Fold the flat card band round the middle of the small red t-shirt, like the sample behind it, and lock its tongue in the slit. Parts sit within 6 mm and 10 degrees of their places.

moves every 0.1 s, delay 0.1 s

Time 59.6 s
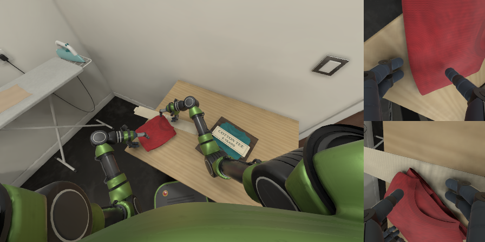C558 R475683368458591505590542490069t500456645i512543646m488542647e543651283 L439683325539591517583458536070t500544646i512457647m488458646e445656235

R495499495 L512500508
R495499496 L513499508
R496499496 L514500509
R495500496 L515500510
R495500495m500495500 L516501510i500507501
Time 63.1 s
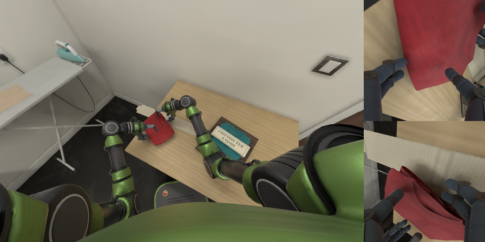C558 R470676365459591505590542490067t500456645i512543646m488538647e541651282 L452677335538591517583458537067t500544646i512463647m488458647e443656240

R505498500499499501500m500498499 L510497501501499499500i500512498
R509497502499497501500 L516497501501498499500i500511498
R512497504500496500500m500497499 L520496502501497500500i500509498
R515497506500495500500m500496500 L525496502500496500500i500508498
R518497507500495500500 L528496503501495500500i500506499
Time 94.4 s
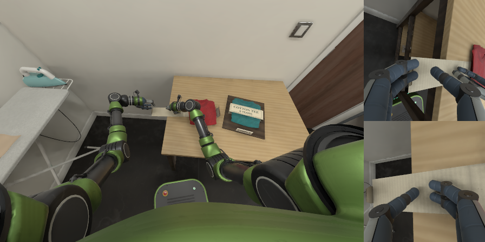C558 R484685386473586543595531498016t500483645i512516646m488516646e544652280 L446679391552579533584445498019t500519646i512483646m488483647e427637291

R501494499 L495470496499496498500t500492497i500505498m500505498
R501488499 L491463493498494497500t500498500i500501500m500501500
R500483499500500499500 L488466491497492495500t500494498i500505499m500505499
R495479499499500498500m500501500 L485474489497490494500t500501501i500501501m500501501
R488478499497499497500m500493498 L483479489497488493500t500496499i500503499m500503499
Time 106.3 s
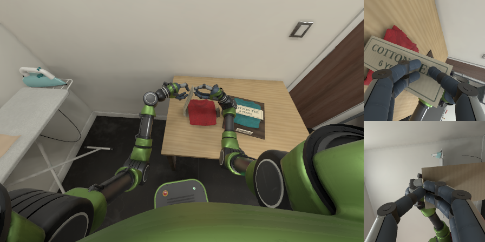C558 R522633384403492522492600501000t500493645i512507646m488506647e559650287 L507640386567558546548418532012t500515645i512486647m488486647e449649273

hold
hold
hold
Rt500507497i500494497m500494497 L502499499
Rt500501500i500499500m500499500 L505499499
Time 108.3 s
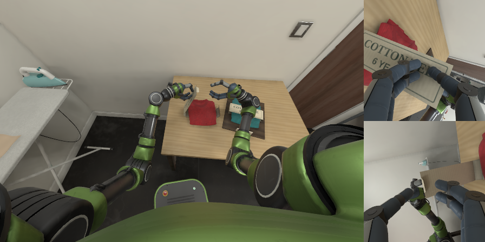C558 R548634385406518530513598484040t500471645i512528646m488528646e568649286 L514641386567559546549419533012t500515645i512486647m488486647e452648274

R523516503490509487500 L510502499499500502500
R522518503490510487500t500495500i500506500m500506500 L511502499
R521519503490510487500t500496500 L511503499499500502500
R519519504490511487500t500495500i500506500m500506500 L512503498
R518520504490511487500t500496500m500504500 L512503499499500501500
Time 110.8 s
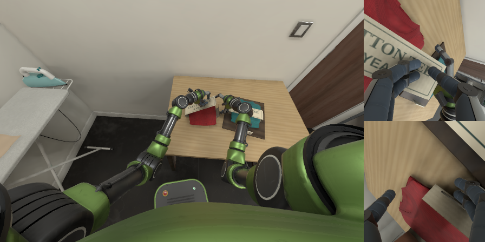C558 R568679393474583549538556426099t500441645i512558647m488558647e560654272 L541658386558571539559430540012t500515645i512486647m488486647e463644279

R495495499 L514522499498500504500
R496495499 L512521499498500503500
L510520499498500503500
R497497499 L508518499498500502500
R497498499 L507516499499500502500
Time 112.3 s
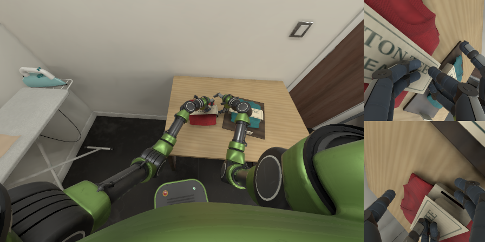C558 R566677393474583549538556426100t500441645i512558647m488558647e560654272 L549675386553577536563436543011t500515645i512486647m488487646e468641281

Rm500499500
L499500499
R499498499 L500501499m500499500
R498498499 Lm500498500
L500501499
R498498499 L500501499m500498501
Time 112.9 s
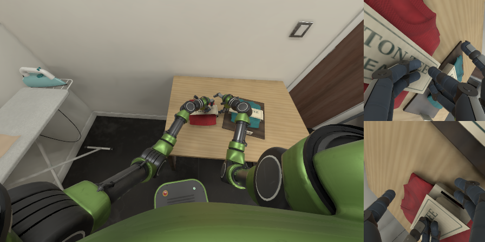C558 R566677394474583549538556426099t500441645i512558647m488558647e559654272 L550676386553577536563436543012t500515645i512486647m488486646e468641281

L500502499
L500502499
L500502498
L500502498
L500502499
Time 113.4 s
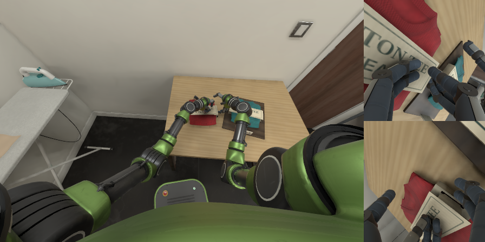C558 R566677394474583549538556426099t500441645i512558647m488558647e559654272 L550677386553577536563436543012t500515645i512486647m488485647e468641282

L499502499m500501500
hold
hold
hold
R498498499 L499500499
L499502499
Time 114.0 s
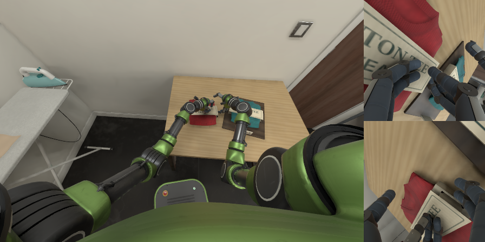C558 R566677394474583549538556426099t500441645i512558647m488558647e559654272 L550678386553577536563436543011t500515645i512486647m488486647e468641282

R497498499 L499503499
R497498499 L499504499
L498504499
R498498499 L498504499
L498504499
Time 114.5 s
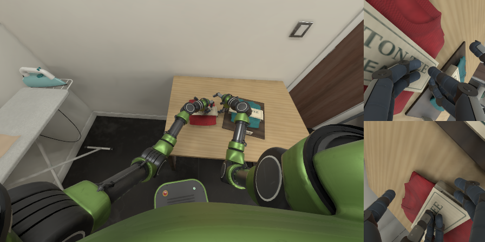C558 R565677394474583549538556426099t500441645i512558647m488558647e559654272 L550679386553577536563436543011t500515645i512486647m488486647e468641282

L499503499
L499503499
R499499499 L499503499
hold
Li500498501m500498500
L500500499
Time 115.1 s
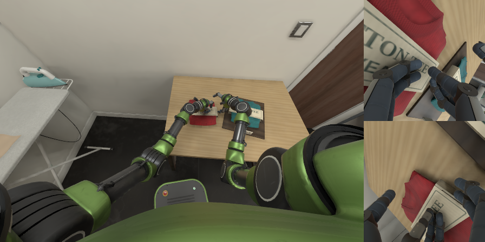C558 R565676394474583549538556426099t500441645i512558647m488558647e559654272 L549680386553577536563436543010t500515645i512488646m488488646e468641282

L500496499i500497501m500497501
Rm500501500 L500493499m500496501
L499492499i500497501
L499492498i500499500m500499500
Rm500499500 Lm500501500
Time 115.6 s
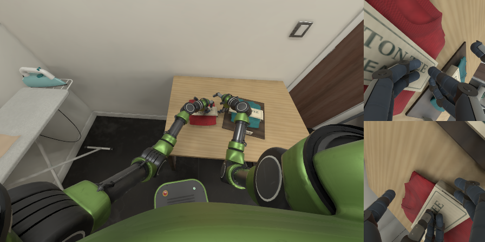C558 R565676394474583549538556426100t500441645i512558647m488558647e559654272 L549679386553577536564436543013t500515645i512485647m488485647e468641281

Li500501500
Li500501500
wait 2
R504497499 L499495499
R508494498 L499490499
R510487498 L499485499
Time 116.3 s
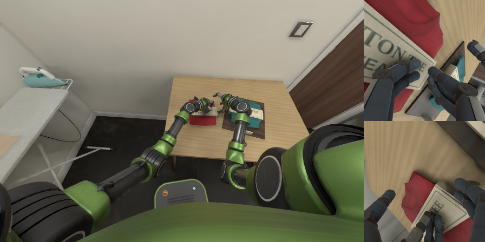C558 R565676393474583549538556426099t500441645i512558647m488558647e559654272 L549678385553577536563436543012t500515645i512486647m488486647e468641281

R508480496501500500500 L499481499t500503500i500497500m500497500
R508473493 L497477498
R509470489 L494473496t500504500i500496500m500496500
R512468485 L487471492500501499500t500504500i500496500m500496500
R513467481500500501500 L481469488t500504500i500496500
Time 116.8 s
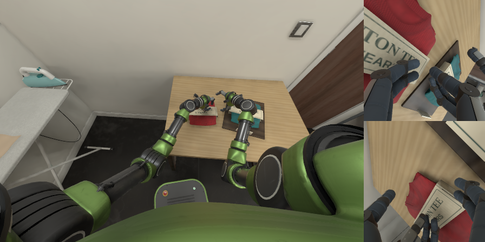C558 R569668391474583550538556427099t500441645i512558647m488558647e561654272 L548669385553576536563436543018t500518645i512483647m488483647e467642280

R515468478 L475469483t500505500i500495500m500496500
R515469475 L470470479m500496500
R516471473 L466472475t500505500i500495500m500495500
R515474472 L463474472m500496500
R514477472 L462476470t500505500i500495500m500495500
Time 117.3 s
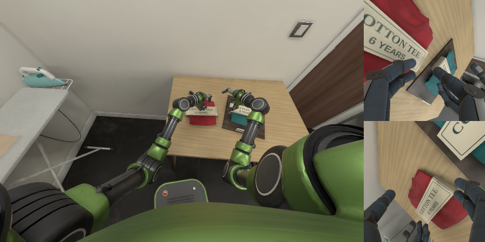C558 R575655382473582550537557427099t500441645i512558647m488558647e562654270 L538658378554576536563435542031t500525645i512476647m488477647e460647273

R512480473500500499500 L463479470
R510484475 L466483471500499501500t500505500i500495500m500494500
R509488478 L470487474t500503500m500496500
R506494483 L477493479t500507500i500492500m500492500
R504498488499500499500 L484497484t500506500
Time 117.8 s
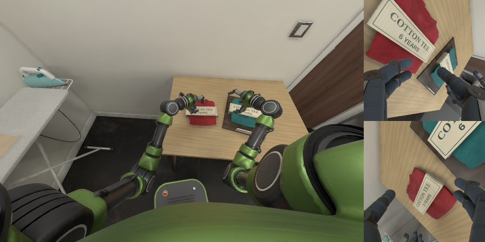C558 R580649374474582550538557427099t500441645i512558646m488558647e562655268 L525651368553576536563435543043t500531645i512471647m488470647e455651265

R502500493 L490500491
L495500495
R500499498500500500500
hold
hold
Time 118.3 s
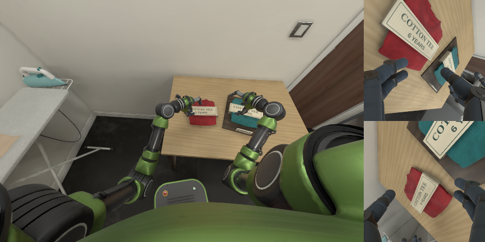C558 R581649371474583550538556426099t500441645i512558647m488558647e562655267 L521650364553577536563436543054t500536645i512465647m488465647e453652262

R499499499
hold
hold
hold
hold
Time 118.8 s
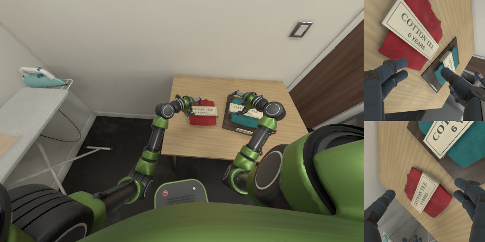C558 R581649371474583550538556426099t500441645i512558647m488558647e562655267 L521650364553577536563436543055t500536645i512465647m488465647e453652262

hold
hold
hold
hold
hold
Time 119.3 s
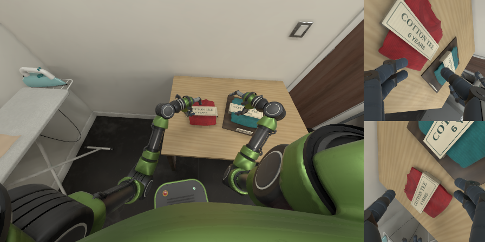C558 R581649371474583550538556426099t500441645i512558647m488558647e562655267 L521651364553577536563436543055t500536645i512465647m488465647e453652262

done
